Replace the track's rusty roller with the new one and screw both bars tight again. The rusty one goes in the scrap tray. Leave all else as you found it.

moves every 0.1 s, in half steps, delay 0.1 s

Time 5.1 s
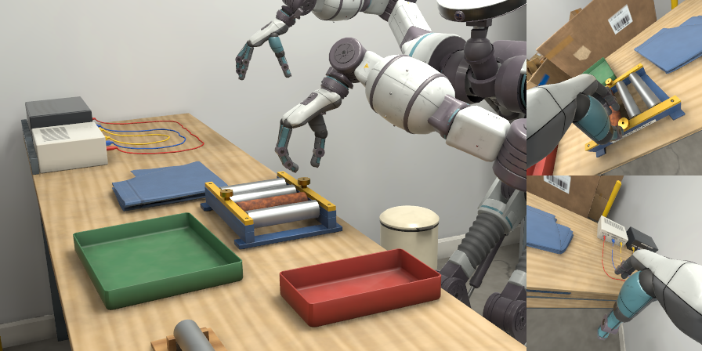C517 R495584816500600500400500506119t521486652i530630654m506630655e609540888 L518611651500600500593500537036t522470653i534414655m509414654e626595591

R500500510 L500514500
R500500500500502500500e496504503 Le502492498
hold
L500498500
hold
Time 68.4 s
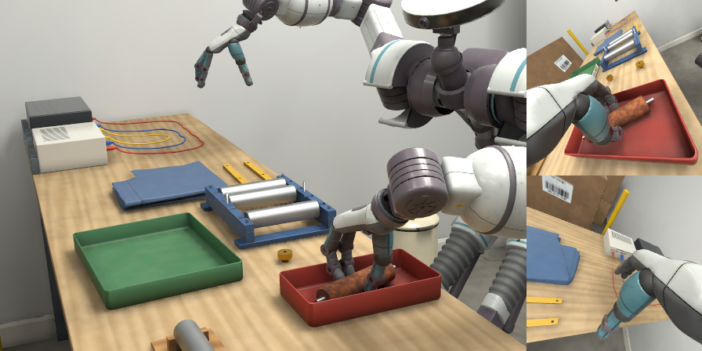C517 R466583783500600500400500508119t521486652i530630654m506630655e582540854 L536632542492599509566512426042t521472653i534411654m509410654e661602543

Lt501505500i500497500
Lt501501500
L500490500
L500470500
L497444496
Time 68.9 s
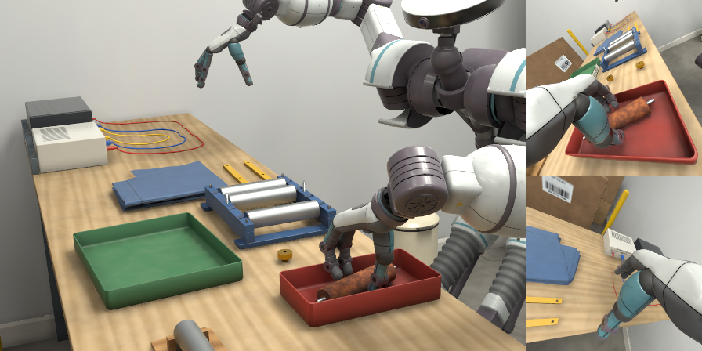C517 R466583783500600500400500508119t521486652i530630654m506630655e582540854 L537631542492599509566512426053t521479653i534406654m509406655e661601543

L493420493e481466495
L483412484500496500500t500499500m500501500e475462496
L470428472500484500500t500494500i499503500m500503499e471466496
L458454462498474500500t500499500i500501500m500501500
L450476453498468500500
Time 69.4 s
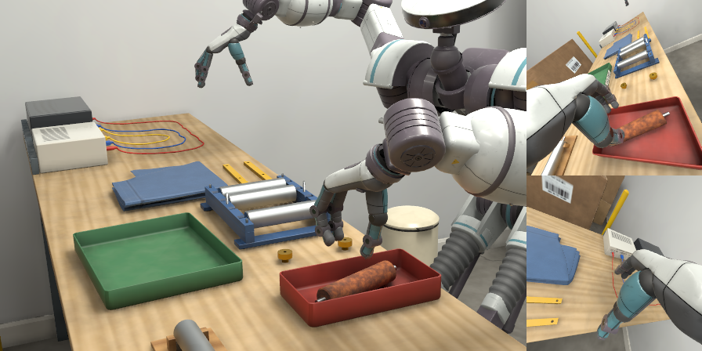C517 R466583784500600500400500508119t521486652i530630654m506630655e582540854 L532612537491599509571512431048t522476653i534407654m509407654e655594542

L443488446498464500500
L439496443500462502500e468488501
L436500439498462502500e466484501
L436500439498462502500
L434502439496460501500
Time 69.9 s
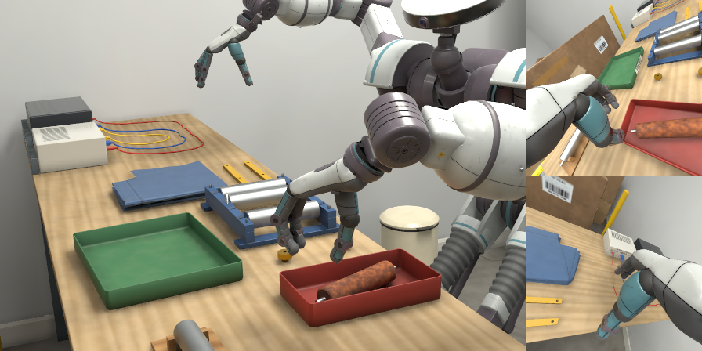C517 R466583783500600500400500508119t521486652i530630654m506630655e582540854 L516609523490599506590512458050t521477653i534407654m509407654e646590542

L434502439496460501500
L434502439496462503500
L436500439496462503500e451482507
L436500439496462503500e449478510
L436500439496462503500e443480513
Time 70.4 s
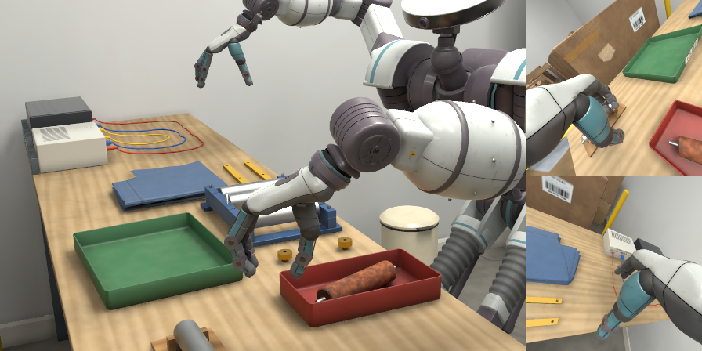C517 R466583783500600500400500508119t521486652i530630654m506630655e582540854 L499609506489599502599512491050t521477653i534407654m509407654e632587543

L434502439496462501500e434480518
L434502439496460501500e428478521
L434500441496460503500e425476524
L441504444496462501500
L448516451496468501500
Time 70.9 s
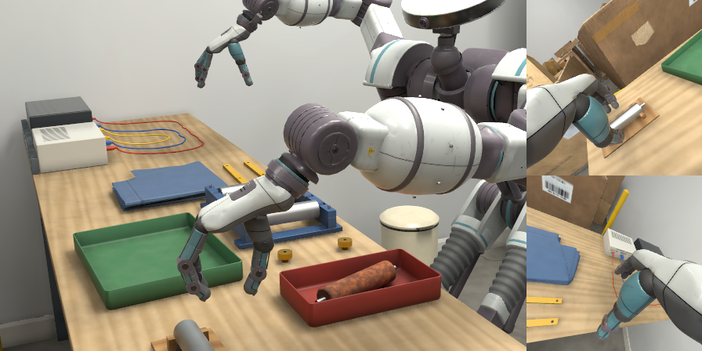C517 R466584783500600500400500508119t521486652i530630654m506630655e582540854 L482609491489599498596511526050t521477653i534407654m509407654e613580549

L460542462496478501500
L476558475496486501500
L490558487
L499542494
L502520498
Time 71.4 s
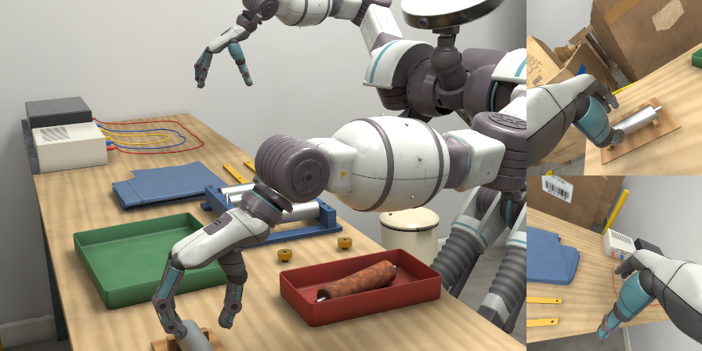C517 R466584783500600500400500508119t521486652i530630654m506630655e582540854 L474620483489599496591512540050t521477653i534407654m509407654e600582555

hold
L498500502
hold
hold
hold
hold
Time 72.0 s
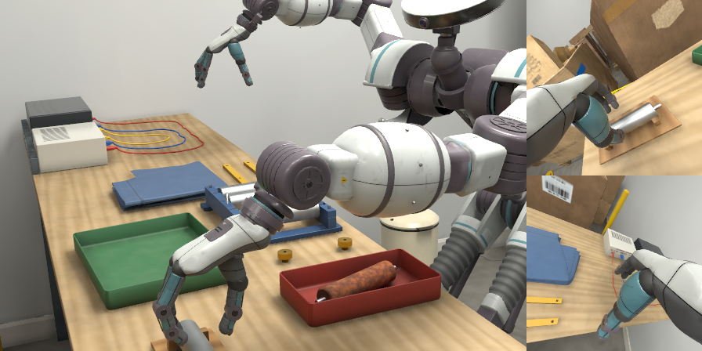C517 R466583783500600500400500508119t521486652i530630654m506630655e582540854 L475622483489599495591512540050t521477653i534407654m509407654e600584554

hold
L493512505
L489524508500498500500
L491536505
L498538500t500499500i500502500m500502500
L500538500t500496500i500505500m500505500
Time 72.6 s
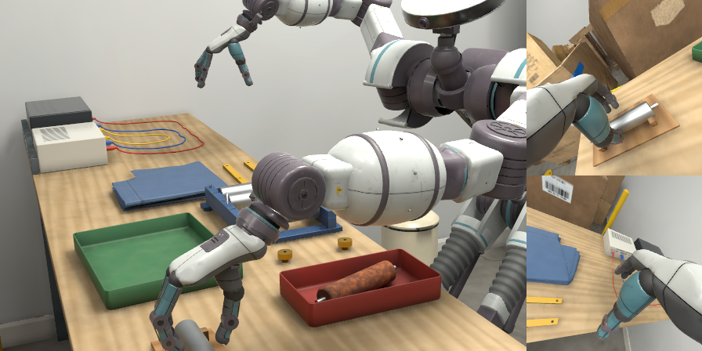C517 R466584784500600500400500508119t521486652i530630654m506630655e582540854 L473627484489599495591512540050t521477653i534407654m509407654e600586555

L500532500
L500518500i500505500m500505500
Lt500497500i500505500m500505500
Li500505500m500505500
Lt500497500i500505500m500505500
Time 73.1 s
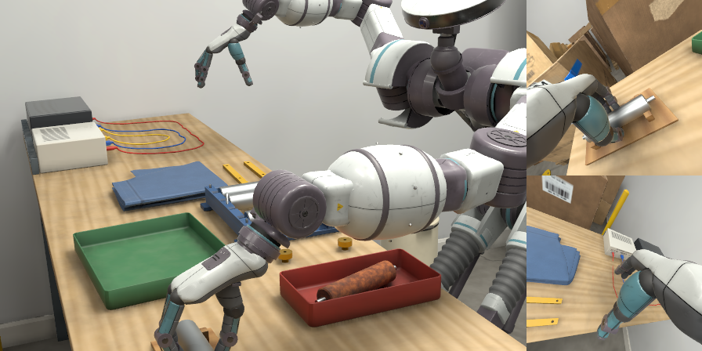C517 R466583783500600500400500508119t521486652i530630654m506630655e582540854 L473633484489599495591512540038t522473653i534414655m509414655e600590555

Lt500501500i499500500m500501500
L500502500t500491499i499503499m500504499
Lt501481496i499508498m500508497
Lt502474494i499512497m500511496
L500496500m499512495e504490499
L500478500t502475494i498513497m499513495
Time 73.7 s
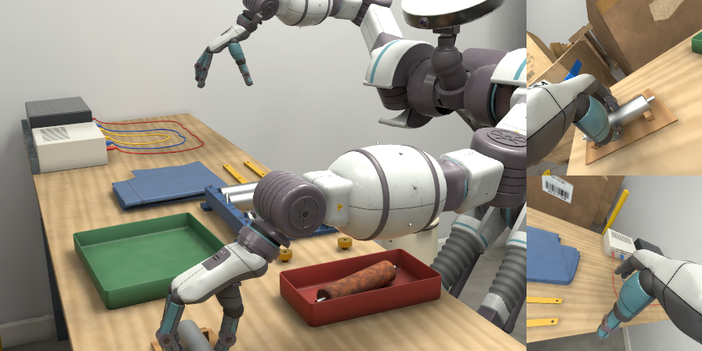C517 R466583784500600500400500508119t521486652i530630654m506630655e582540854 L473633484489599495591512540034t522471653i534416654m509416655e600590555

L500452500
L500420500500500502500
L500398502
L500388512
L498394527500502500500e504446501
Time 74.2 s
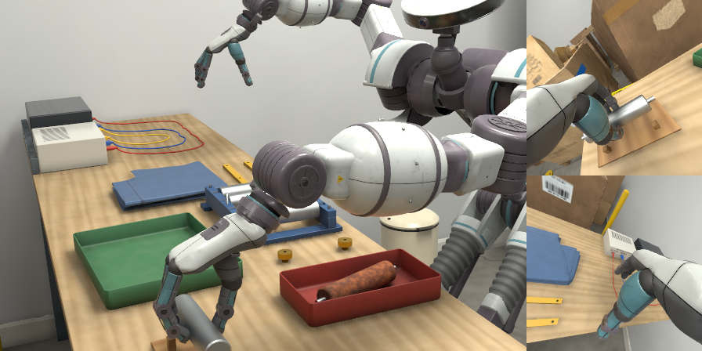C517 R466583783500600500400500508119t521486652i530630654m506630655e582540854 L473618484488599495591513540034t521471653i533417655m509416654e600582555

L499420545500514500500e511462494
L501448561500528498500e519484493
L500478577502536498500e521506491
L495490588502538500500e523508489
L496500594502540500500
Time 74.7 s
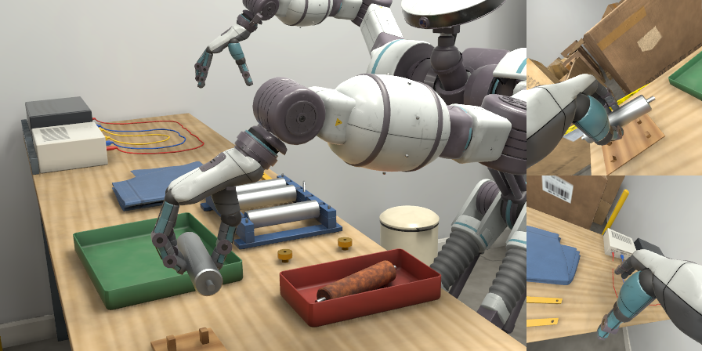C517 R466583783500600500400500508119t521486652i530630654m506630655e582540854 L473600498488599496596512524034t521471653i533417655m509416654e603575553

L497500598502540500500
L497500600502540500500
L497500600502540500500
L497500600504540499500
L497502600504540497500e491512505
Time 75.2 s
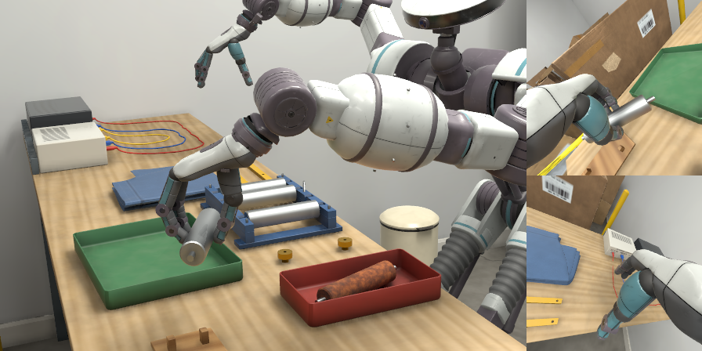C517 R466583783500600500400500508119t521486652i530630654m506630655e582540854 L472599523487599500599513489034t521471653i533417655m509416654e607580551

L497500600502540498500e485508506
L497500600502540500500e481508507
L497502602504540499500
L495500600504538499500
L495502600502538498500
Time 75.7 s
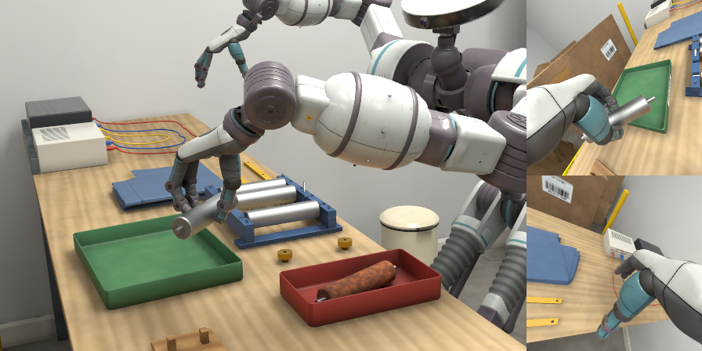C517 R466583784500600500400500508119t521486652i530630654m506630655e582540854 L472599547488599504590512458034t521471653i533417655m509416654e604583553

L495500600502540498500
L495500602502540500500e463506520
L495500600502540500500e463504522
L497500600502540498500e457502525
L497502600502540498500e454508529
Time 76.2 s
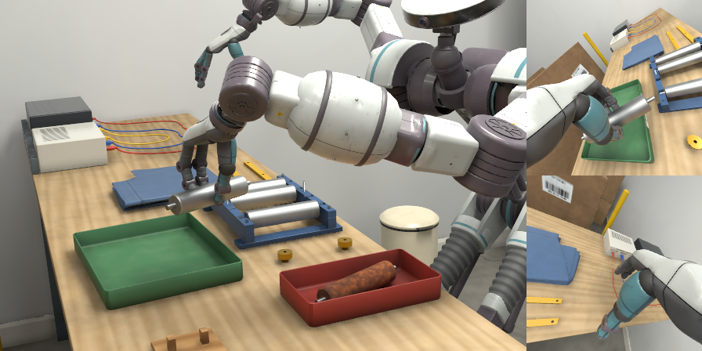C517 R466583783500600500400500508119t521486652i530630654m506630655e582540854 L471599576491599509567512427034t521471653i533417655m509417654e596585557

L495500598502538500500e454504529
L496500592502536500500
L499500571500528498500
L497498549500518498500
L500498524502510500500
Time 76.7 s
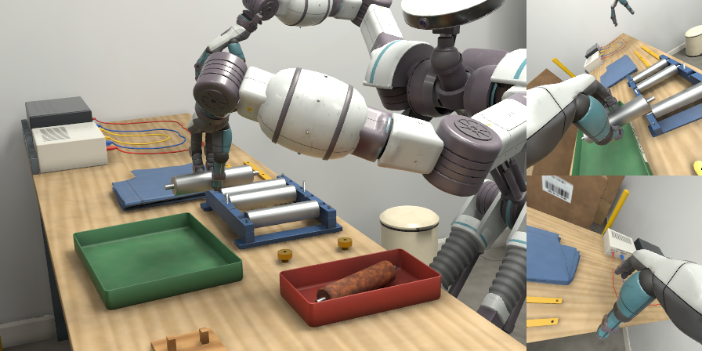C517 R466584784500600500400500508119t521486652i530630654m506630655e582540854 L470600599495599511540512409034t521471653i533417655m509416654e585586564

hold
hold
hold
B499500500
B492498500
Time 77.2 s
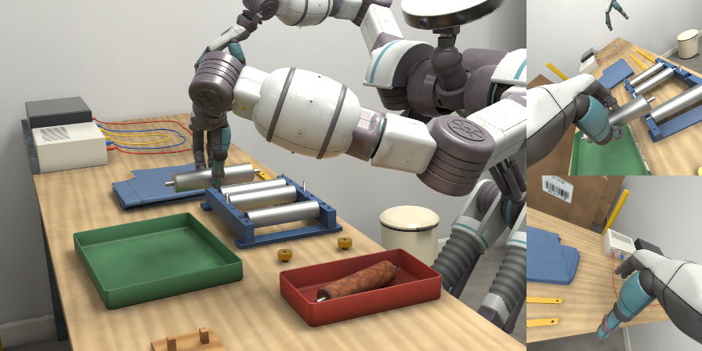C517 R466583783500600500400500508119t521486652i530630654m506630655e582540854 L470600602495599512536513408034t521471653i533417655m509417654e583586565

B479496500
B464493500
B452491500
Lt501475493i499513496 B444489500
L503494506 B442488500
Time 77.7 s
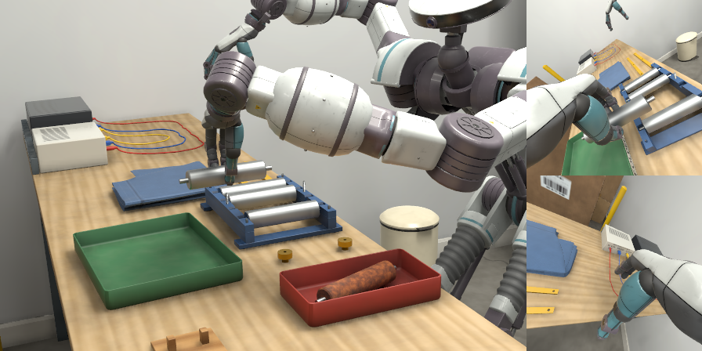C517 R474584793500600500400500508119t521486652i530630654m506630655e590540864 L478600612496599512536513408034t521471653i533417655m509417654e591586576

B444489500
B451491500
B461493500
B475495500
hold
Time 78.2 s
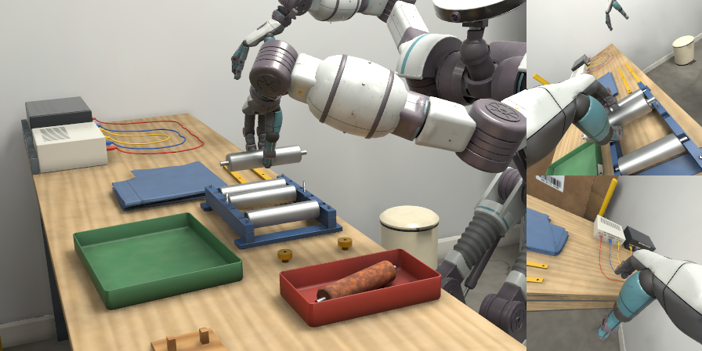C517 R493583817500600500400500508119t521486652i530630654m506630655e608540886 L497599636495599511536512408033t521471653i533417654m509416654e609586598

hold
hold
hold
hold
hold
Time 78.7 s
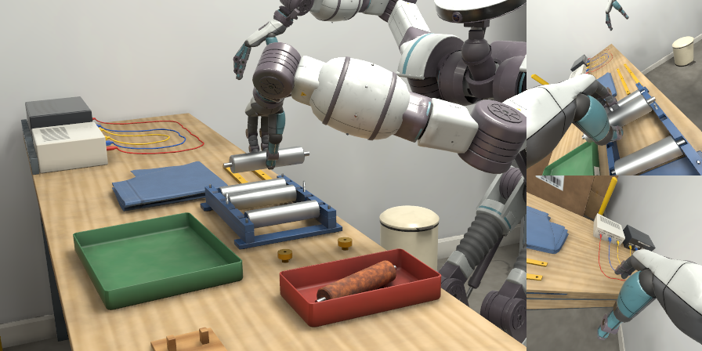C517 R493584817500600500400500508119t521486652i530630654m506630655e609540888 L497601636496599512536513408033t521471653i533417654m509416654e610587600

hold
hold
hold
hold
hold
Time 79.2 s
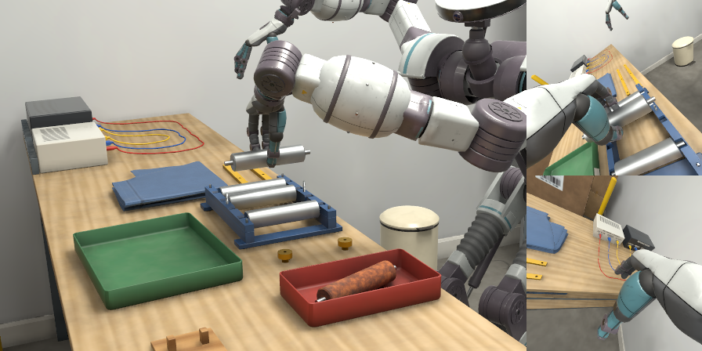C517 R494584818500600500400500508119t521486652i530630654m506630655e610540888 L498600637495599512536513408033t521471653i533417654m509416654e610586600

L505518503
L505542503
L504564501
L502568500
L502556500e511526494
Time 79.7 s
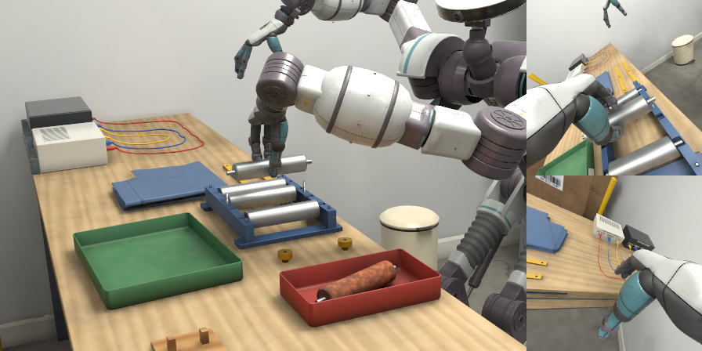C517 R494584818500600500400500508119t521486652i530630654m506630655e610540888 L499608637495599512536513408033t521471653i533417654m509416654e612592599

L502536500
L500514502
hold
hold
hold
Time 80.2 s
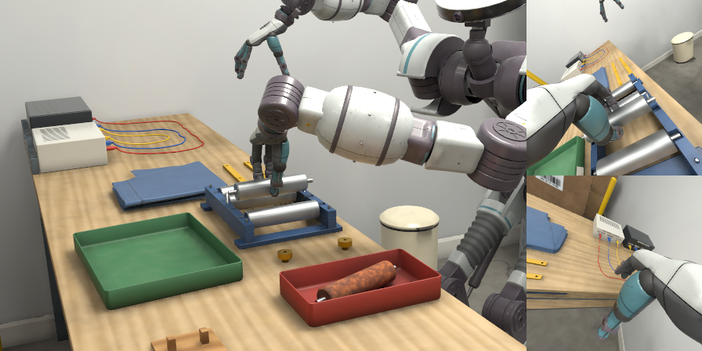C517 R494583818500600500400500508119t521486652i530630654m506630655e610540888 L499617637495599512536513408033t521471653i533417654m509416654e614596598

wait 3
L502510498498498500500
L503522495500496500500
L503528495500496498500t503475493i499512497m499512496
L501526496
L500524498
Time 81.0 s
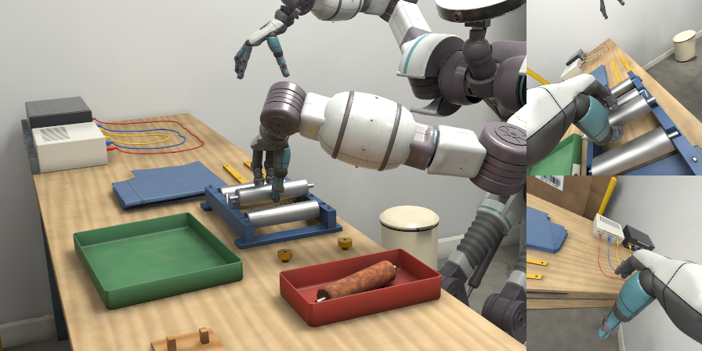C517 R494583818500600500400500508119t521486652i530630654m506630655e610541888 L499621637496599511538512408033t521471653i533417654m509416654e615598598

L500524500
L500522500
L502520500
L502512500
hold
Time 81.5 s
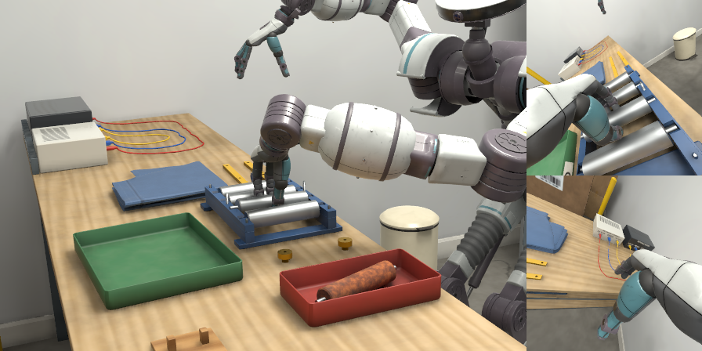C517 R494583818500600500400500508119t521486652i530630654m506630655e610540888 L499626637496599511539512408033t521470653i534417655m508416654e615602598

hold
L500504498t503481496i499510498m500510497
Lt501494499i500503499m500503499
Lt500501500i500499500m499500500
L502500498m500499500
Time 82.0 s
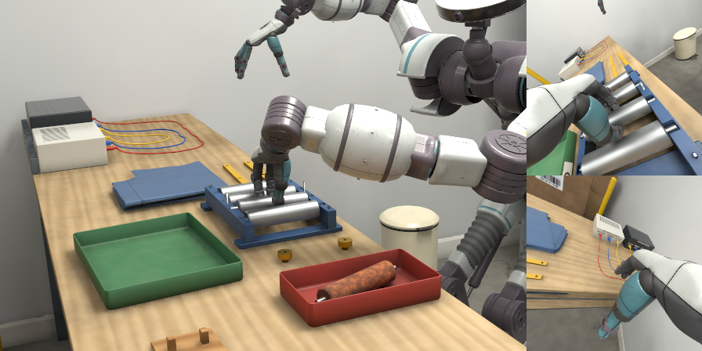C517 R494583818500600500400500508119t521486652i530630654m506630655e610540888 L499627637495599511539512409035t521471653i534416655m509415655e616602598

L500484498t500501500
L500462498500500500500t500501500i500500499m500499500e496476499
L500436500t500503500i500498500m500498500e497458496
L500426500t500502500i500496500m500497500
L500436500t501501500
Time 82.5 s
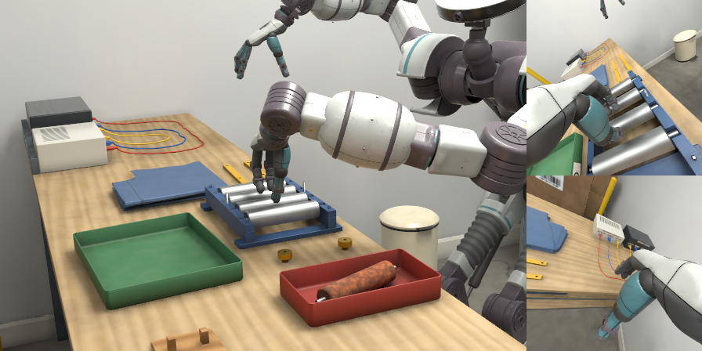C517 R494583818500600500400500508119t521486652i530630654m506630655e610540888 L499618636495599511538512409040t520473653i534413655m508412655e615598597

L500456502
L498476500
hold
hold
hold
Lt500501501i499498501m500501499
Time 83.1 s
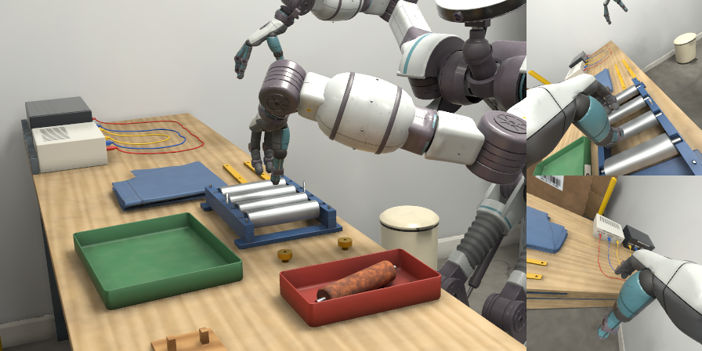C517 R494583818500600500400500508119t521486652i530630654m506630655e610540888 L499609636495599511538512408042t521474653i534411655m508411655e613592598

Lt500509502i498488502m499511493
Lt500523502i495474502m499524474
Lt500533499i491467498m499532453
Lt501530497i492473496m501522448
Lt501520497i493485496m501510466
Lm501503488
